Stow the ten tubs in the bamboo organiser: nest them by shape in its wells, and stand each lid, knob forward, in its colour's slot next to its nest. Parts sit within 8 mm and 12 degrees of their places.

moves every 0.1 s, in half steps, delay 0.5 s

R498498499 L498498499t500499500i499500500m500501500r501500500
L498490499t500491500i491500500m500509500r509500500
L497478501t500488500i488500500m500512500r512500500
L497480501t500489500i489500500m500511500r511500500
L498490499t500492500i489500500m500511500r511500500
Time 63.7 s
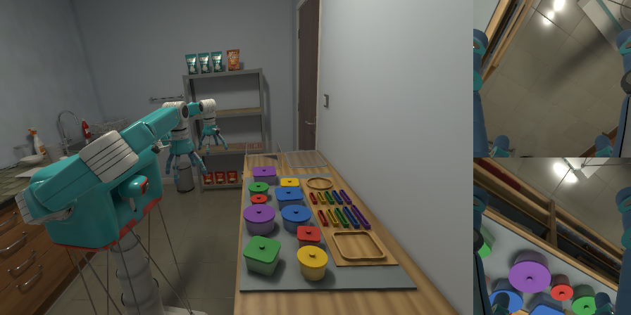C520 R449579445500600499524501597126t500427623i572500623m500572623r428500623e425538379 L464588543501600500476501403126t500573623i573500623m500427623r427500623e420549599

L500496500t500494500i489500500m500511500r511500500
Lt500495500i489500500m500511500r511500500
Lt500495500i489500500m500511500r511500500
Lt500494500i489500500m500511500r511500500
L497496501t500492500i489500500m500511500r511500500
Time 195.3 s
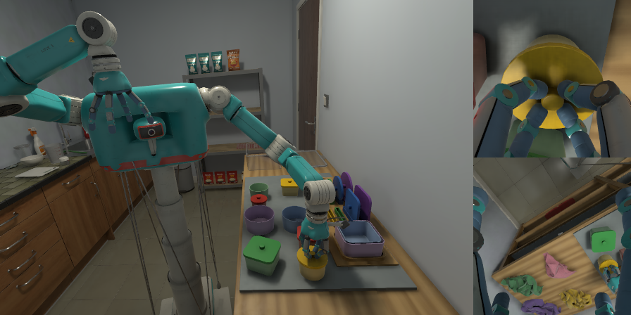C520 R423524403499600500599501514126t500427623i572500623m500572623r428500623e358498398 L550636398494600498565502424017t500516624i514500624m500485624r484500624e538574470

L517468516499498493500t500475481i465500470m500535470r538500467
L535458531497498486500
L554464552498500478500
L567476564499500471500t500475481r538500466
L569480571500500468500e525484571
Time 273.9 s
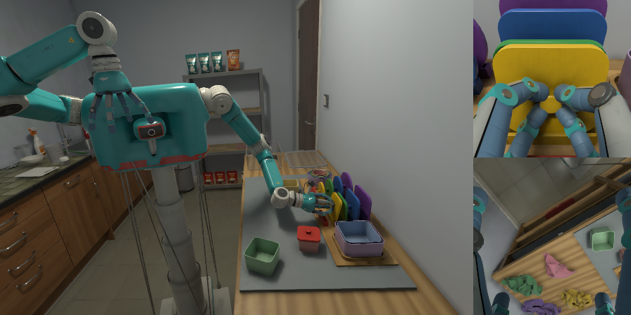C520 R423524403499600500599501514126t500427623i572500623m500572623r428500623e358498398 L589637461597523493511431429012t500512622i513500622m500486622r487500622e522586525

L494516504500500500500m500535470r536501468
Lt500474481i464500469m500535471r535500469
hold
hold
L500492504500498511500
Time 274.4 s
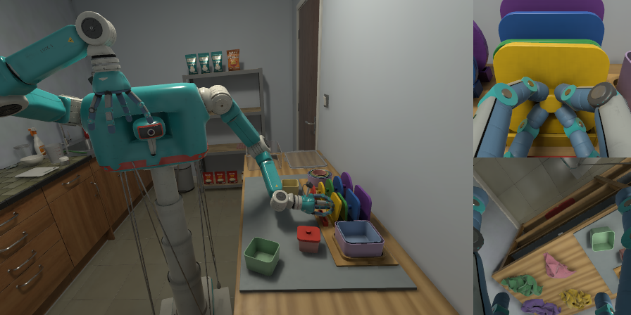C520 R423524404499600500599501514126t500427623i572500623m500572623r428500623e358498398 L588637461598516493507430429012t500512622i513500622m500486622r488500622e522587523

L503472503500498517500
L504470501500500511500
hold
hold
hold
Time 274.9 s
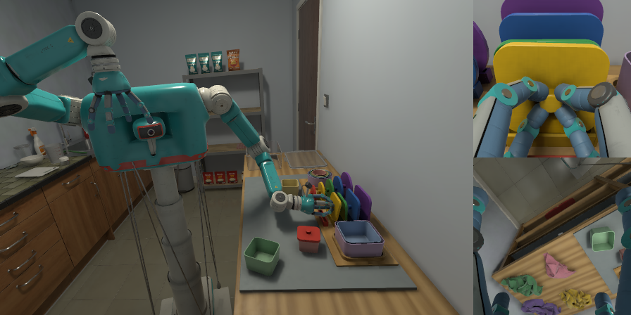C520 R423524404499600500599501514126t500427623i572500623m500572623r428500623e358498398 L588637461598516493507430429012t500512622i513500622m500486622r488500622e521588523

L500506500499502497500
L497514501500504496500
L497514501499502497500
L500508500
L504504500
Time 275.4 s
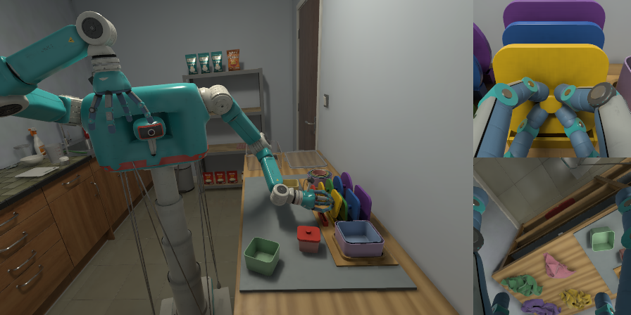C520 R423524403499600500599501514126t500427623i572500623m500572623r428500623e358498398 L588633461597523494512431429012t500512622i513500622m500486622r487500622e523585527

L506502500
L504502501
L497504501499500497500
L494506500500500496500
L493506501500500496500
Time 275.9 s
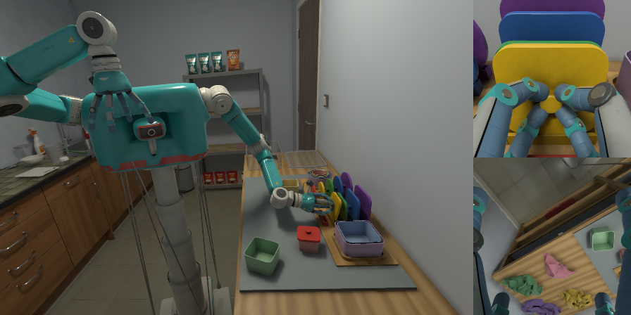C520 R423524403499600500599501514126t500427623i572500623m500572623r428500623e358498398 L588636461597521492509430429012t500512622i513500622m500486622r487500622e522586526

hold
Lm500536469
hold
hold
L497498501t500486492i479500487m500521487r521500487
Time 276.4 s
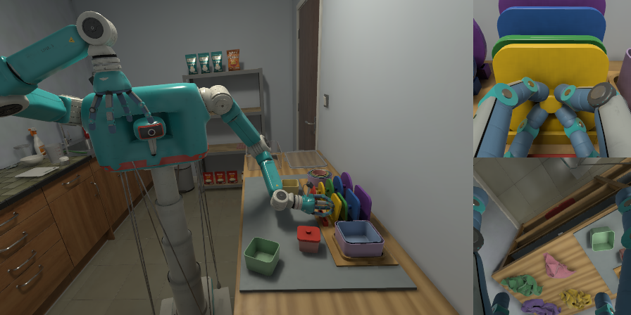C520 R423524403499600500599501514126t500427623i572500623m500572623r428500623e358498398 L588638461598519492508430429012t500512622i513500622m500486622r487500622e522587524

L495498502t500499500i499500500m500501500r501500500
L495498502500500500500t500501500i501500500m500499500r499500500
L493496501t500503500i502500500m500498500r498500500
L482494501t500503499i503500499m500498499r498500499
L471488503t500506500i505500500m500496499r495500499
L479470504t500506500i506500500m500495500r495500499
L490450503t500504501i504500501m500497501r496500501
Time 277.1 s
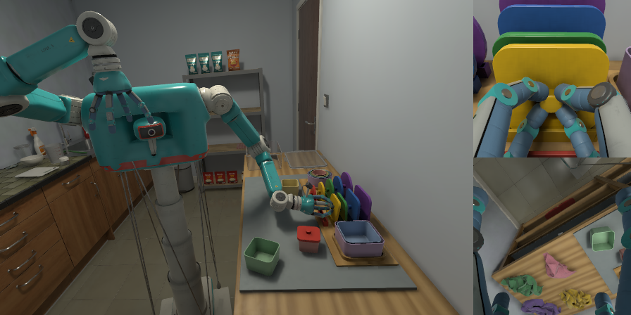C520 R423524403499600500599501514126t500427623i572500623m500572623r428500623e358498398 L587638461598518492507429429014t500512622i514500622m500485623r486500623e521587524

L495430502m500499501r498500501
L493416501
L490408503
L490412504
L490424503
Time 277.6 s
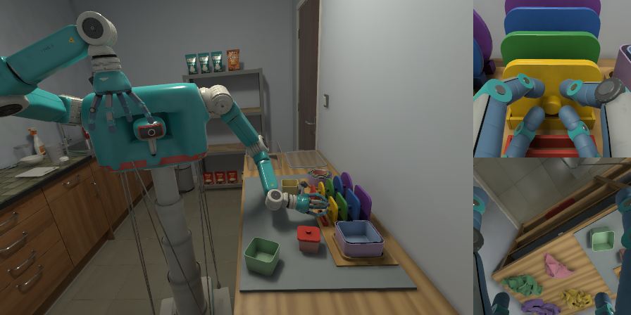C520 R423524403499600500599501514126t500427623i572500623m500572623r428500623e358498398 L583636462598518492507430429025t500519622i519500622m500480622r481500622e520587527

L493442501
L496468500
L497488501
hold
hold
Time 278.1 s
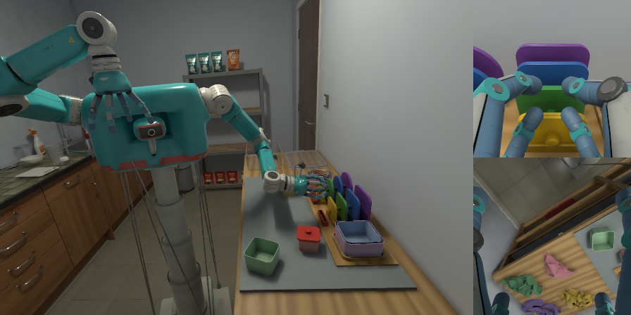C520 R423524403499600500599501514126t500427623i572500623m500572623r428500623e358498398 L580614462598518492507429429028t500521623i521500623m500479623r479500623e523580536

hold
L502500501499498502500
L503506499495498507500
L504512495489496511500e502504490
L507520492485492516500e509502484
L509526489480488522500e515502478
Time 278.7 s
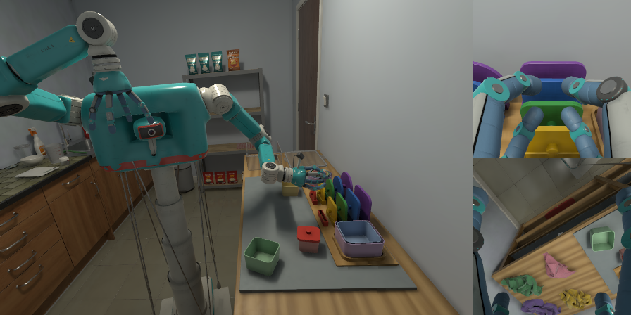C520 R423524403499600500599501514126t500427623i572500623m500572623r428500623e358498398 L579606462598518492507430429028t500521623i521500623m500479623r479500623e524578537

L506532485475484529500e519502475
L503536482471482534500e520502471
L501536477471478536500e522500468
L496536473467474539500e523500464
L489536470466472542500e525498465
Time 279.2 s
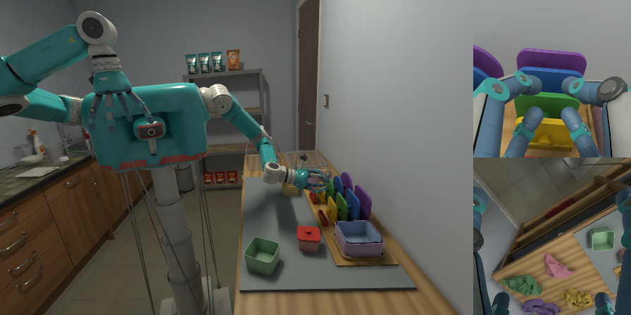C520 R423524404499600500599501514126t500427623i572500623m500572623r428500623e358498398 L580610461596527495518425437028t500521623i521500623m500479623r479500623e525578535

L484532465467468545500e526496463
L477526461466466547500e527494459
L470518458468464547500e526492461
L463510457472464549500e525492460
L460500454474464548500e522488461
